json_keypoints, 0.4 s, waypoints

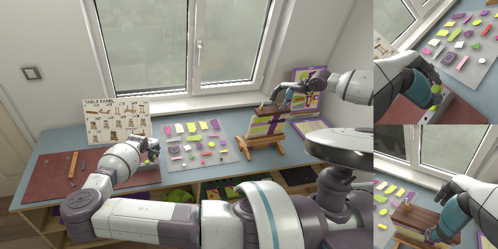R 798 -203 370, -4 34 -94, 99 14 1, 76, tips 21 10 153, 30 106 155, 6 107 154. L 675 512 110, 0 0 -100, -94 34 0, 19, tips 22 -37 153, 34 -76 155, 9 -77 154. Base. Camera -179 419 1112, 74 -8 -67, -9 -100 2
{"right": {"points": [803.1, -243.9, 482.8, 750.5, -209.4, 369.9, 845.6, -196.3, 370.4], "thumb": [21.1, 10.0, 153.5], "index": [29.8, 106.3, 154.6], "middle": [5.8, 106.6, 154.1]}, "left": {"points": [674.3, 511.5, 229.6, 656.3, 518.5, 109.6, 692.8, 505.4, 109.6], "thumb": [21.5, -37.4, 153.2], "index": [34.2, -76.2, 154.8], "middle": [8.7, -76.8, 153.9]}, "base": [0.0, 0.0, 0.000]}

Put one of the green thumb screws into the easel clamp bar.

{"right": {"points": [803.2, -243.9, 482.7, 750.6, -209.4, 369.7, 845.9, -196.4, 370.3], "thumb": [21.1, 9.8, 153.4], "index": [29.7, 106.4, 154.6], "middle": [5.9, 106.8, 154.1]}, "left": {"points": [674.7, 511.5, 242.8, 663.2, 516.0, 122.8, 685.9, 507.9, 122.8], "thumb": [22.5, -47.4, 150.2], "index": [32.9, -70.4, 153.1], "middle": [9.3, -73.4, 152.9]}, "base": [0.0, 0.1, 0.000]}
